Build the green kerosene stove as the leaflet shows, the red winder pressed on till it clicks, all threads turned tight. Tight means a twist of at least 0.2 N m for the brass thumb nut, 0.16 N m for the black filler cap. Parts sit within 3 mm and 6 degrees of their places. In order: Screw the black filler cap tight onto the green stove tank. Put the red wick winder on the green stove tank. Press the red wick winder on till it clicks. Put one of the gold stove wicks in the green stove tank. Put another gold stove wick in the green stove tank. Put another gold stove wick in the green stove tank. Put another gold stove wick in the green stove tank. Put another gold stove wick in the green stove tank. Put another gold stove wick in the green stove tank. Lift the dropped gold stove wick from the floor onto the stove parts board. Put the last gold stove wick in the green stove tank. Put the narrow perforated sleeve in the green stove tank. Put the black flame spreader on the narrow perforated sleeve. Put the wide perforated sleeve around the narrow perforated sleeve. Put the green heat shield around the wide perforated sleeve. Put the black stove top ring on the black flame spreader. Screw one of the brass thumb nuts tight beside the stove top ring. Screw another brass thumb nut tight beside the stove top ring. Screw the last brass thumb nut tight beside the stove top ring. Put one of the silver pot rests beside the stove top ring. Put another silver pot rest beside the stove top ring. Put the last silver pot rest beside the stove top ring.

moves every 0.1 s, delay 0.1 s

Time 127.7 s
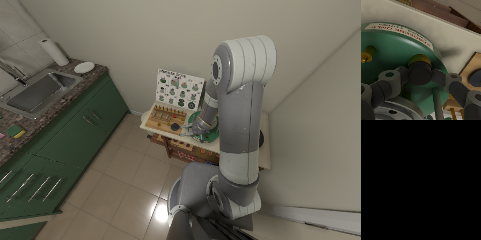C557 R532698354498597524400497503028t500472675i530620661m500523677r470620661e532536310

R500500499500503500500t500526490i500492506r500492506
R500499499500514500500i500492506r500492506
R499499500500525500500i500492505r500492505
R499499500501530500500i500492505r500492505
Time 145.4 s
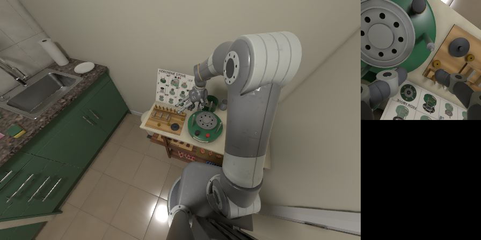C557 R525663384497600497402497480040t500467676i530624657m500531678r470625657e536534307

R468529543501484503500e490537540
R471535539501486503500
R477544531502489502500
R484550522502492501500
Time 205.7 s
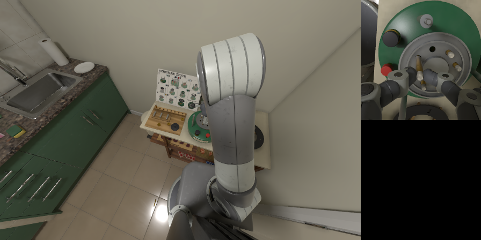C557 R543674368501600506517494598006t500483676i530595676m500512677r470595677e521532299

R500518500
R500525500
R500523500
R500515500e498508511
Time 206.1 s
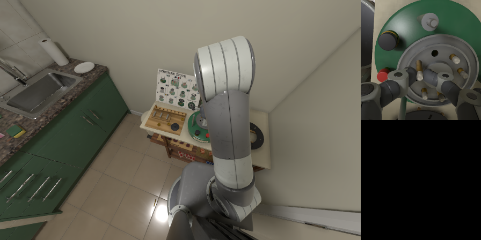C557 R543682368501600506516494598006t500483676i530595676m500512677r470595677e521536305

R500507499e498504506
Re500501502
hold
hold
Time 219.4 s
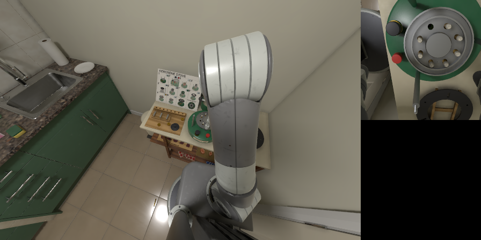C557 R552665365500600500541500591152t500409676i530624657m500590678r470624658e522531296

R501472500500483500500t500511499m500488500
R500467499500480500500t500510499m500489499
R500470499499482500500t500508500m500489500
R500482500499489500500t500507500m500489500
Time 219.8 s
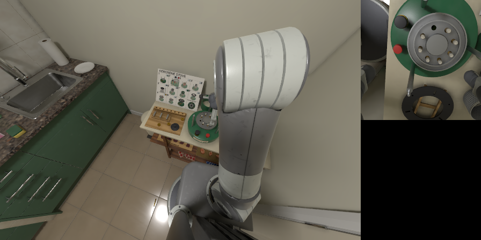C557 R552653365500600501518499598130t500421676i530624657m500575678r470624658e526526290

R500495501t500507500m500488500
Rt500507500m500488500
Rt500507500m500488500
Rt500508500m500488500
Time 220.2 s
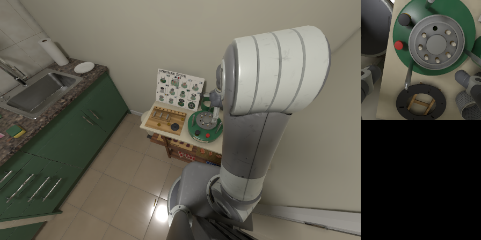C557 R552650365500600500512500599108t500429676i530624657m500560678r470624658e528525287

Rt500508500m500488500 B497500500
Rt500509500m500488495 B487500500
Rt500509499m500488489 B474500500
Rt500510499m500487483 B468500500
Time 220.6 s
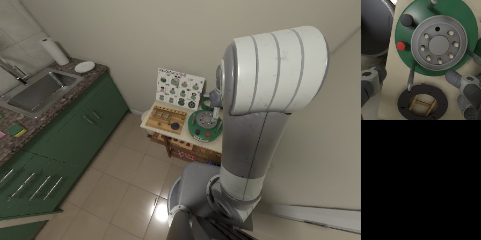C557 R552651365500600499512501599083t500438676i530624657m500545675r470624658e528525287

Rt500510500m500489487 B474500499
Rt500510499m500490493 B488500500
Rt500512492m500490498 B499500503
Rt500512488m500494500 B502500510
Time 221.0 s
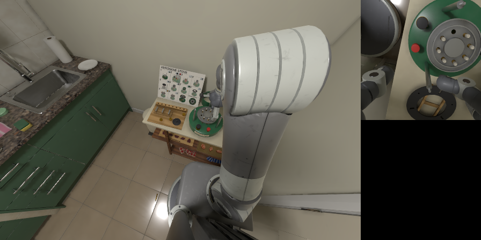C557 R552650365500600500512500599058t500449675i530624657m500530660r470624658e528525287

Rt500512484m500495500 B501500519
Rt500512488m500496500 B499500526
R499499500t500509493 B499500532
R499500500t500507498 B500500538
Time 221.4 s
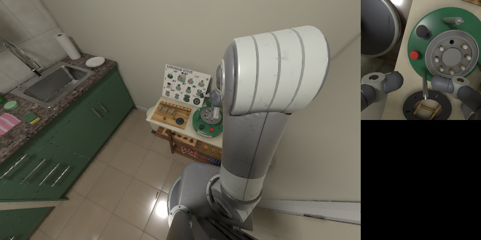C557 R552650365500600500512500599034t500466658i530624657m500523660r470624658e529525287

Rt500505500m500499500 B501500544
Rt500505501 B500500550
Rt500503500m500499499 B500500555
Rt500503499i500497503m500495498r500499501 B500500560
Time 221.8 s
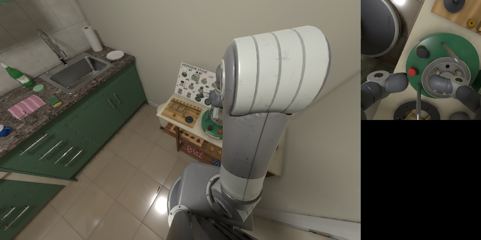C557 R551650365500600500512500599026t500472658i530624657m500522660r470624658e529525287

Rt500501500i500501500m500499500r500501499 B500500565
Rt500502500i500498502m500496499r500499500 B500500569
R499500500t500503501i500501499m500502501r500501498 B500500572
Rr500503497 B500500576
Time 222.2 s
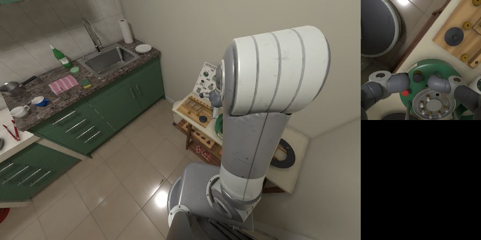C557 R551650365500600500512500599022t500474658i530622659m500519659r470621660e530525287

Rt500502500i500504496r500503497 B500500579
Rr500503497 B500500580
Rr500503497 B500500581
Ri500504496r500503497 B500500583
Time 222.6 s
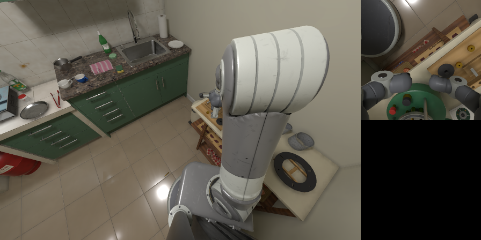C557 R551650365500600500512500599022t500476658i530622660m500521660r470619662e530525287

Rr500503497 B500500584
Rr500503497 B500500583
Rr500503497 B500500582
Rr500504496 B500500580
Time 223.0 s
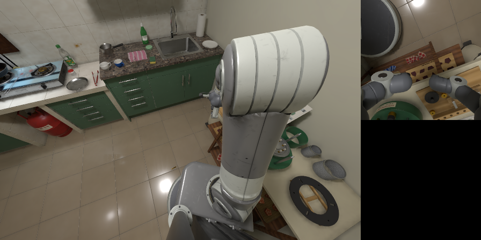C557 R551650365500600500512500599022t500476658i530622660m500521660r470616664e530525287

Rr500505496 B500500578
Rr500506495 B500500575
B500500572
Rr500505496 B500500568
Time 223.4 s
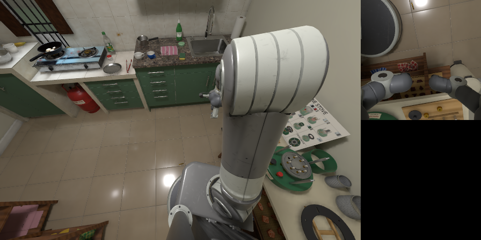C557 R551650365500600500512500599022t500476658i530622660m500521660r470618663e530525287

Rr500505496 B500500564
Rr500505496 B500500560
Rr500503497 B500500554
B500500549
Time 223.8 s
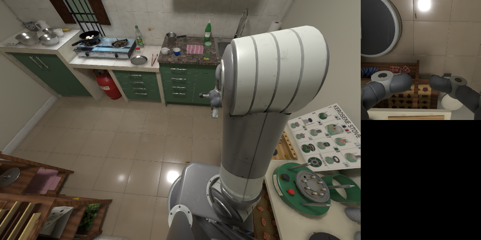C557 R551650365500600500512500599022t500476658i530622660m500521660r470623659e529525287

B500500543
R501499500r500501499 B501500537
B500500530
R501500500 B500500523
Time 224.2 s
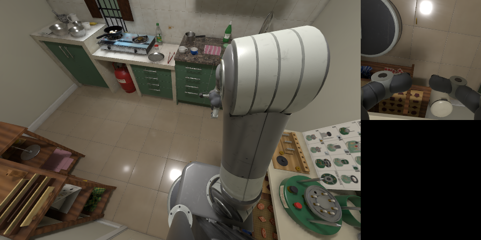C557 R551650365500600500512500599022t500476658i530622660m500521660r470624657e529525287

B500500516
R501500500 B500500510
hold
hold
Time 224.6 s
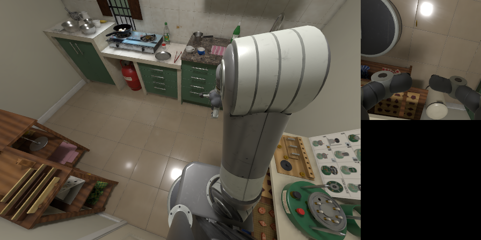C557 R552650365500600500512500599022t500476658i530622660m500521660r470624657e528525287

B500500500
R500501500
R500504500e500504500
R500507500e500507500
R500510500e500510499
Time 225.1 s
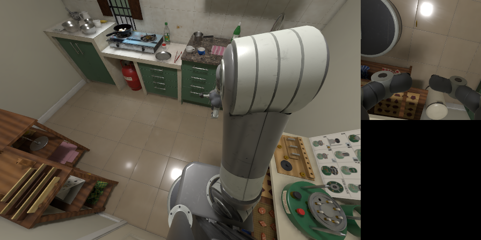C557 R552650365500600500512500599022t500476658i530622660m500521660r470624657e528525287

R500513500e500513499
R500516500e500517499
R500518500e500519499
R500521500e500521501
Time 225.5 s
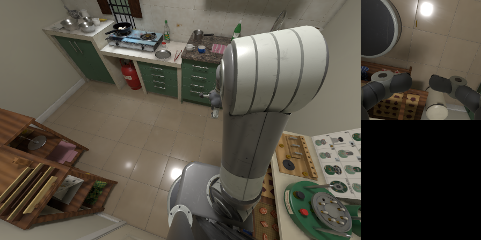C557 R552650365500600500512500599022t500476658i530622660m500521660r470624657e528525287

R500524500e499521502
R500525500e499521503
R501523500e499520502
R501520500e500520500
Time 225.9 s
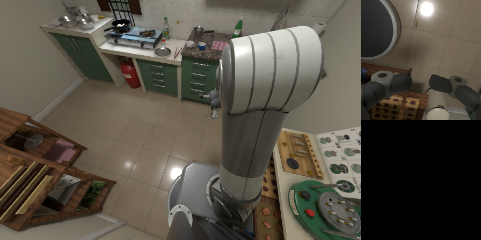C557 R551652365500600500512500599022t500476658i530622660m500521660r470624657e528526288

R500519499e501520498
R500521499e500521499
R500521500e500521500
R500519501e500520500
